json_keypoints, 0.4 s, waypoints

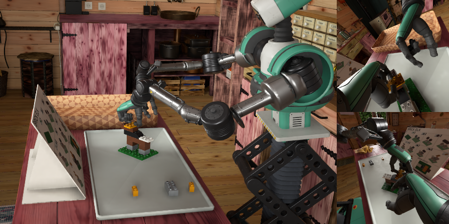R 483 -193 134, -48 38 -79, 64 77 -2, 17, tips 15 24 125, 16 70 126, 6 43 74, -10 40 66, -21 39 60. L 560 -106 110, -7 -10 -99, -72 70 -2, 8, tips 18 -31 105, 18 -63 107, 7 -44 67, -10 -40 59, -21 -40 54. Base. Camera 556 1507 711, -8 -95 -32, -100 7 4
{"right": {"points": [541.0, -238.7, 228.6, 471.3, -207.7, 134.0, 495.2, -178.8, 133.4], "thumb": [15.2, 24.1, 124.5], "index": [15.7, 69.6, 125.9], "middle": [6.0, 43.5, 74.4], "ring": [-9.7, 40.2, 66.1], "little": [-21.5, 38.9, 59.7]}, "left": {"points": [569.1, -93.4, 228.7, 550.4, -96.3, 109.4, 570.2, -115.6, 110.0], "thumb": [17.7, -30.6, 104.8], "index": [17.9, -62.8, 106.8], "middle": [6.5, -43.8, 66.7], "ring": [-10.0, -40.2, 59.2], "little": [-21.2, -39.7, 54.0]}, "base": [0.0, 0.0, 0.000]}

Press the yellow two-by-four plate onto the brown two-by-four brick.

{"right": {"points": [544.3, -240.0, 226.9, 474.3, -208.8, 132.6, 498.2, -179.9, 131.9], "thumb": [15.4, 24.7, 124.7], "index": [15.6, 69.5, 125.9], "middle": [6.0, 43.6, 74.7], "ring": [-9.8, 40.2, 66.2], "little": [-21.3, 39.0, 59.8]}, "left": {"points": [570.9, -94.4, 228.6, 553.3, -98.8, 109.5, 567.7, -112.7, 109.6], "thumb": [17.9, -32.6, 104.1], "index": [18.0, -59.7, 106.0], "middle": [6.6, -43.8, 66.1], "ring": [-9.9, -39.9, 58.1], "little": [-21.1, -39.6, 52.9]}, "base": [0.1, 0.0, 0.000]}
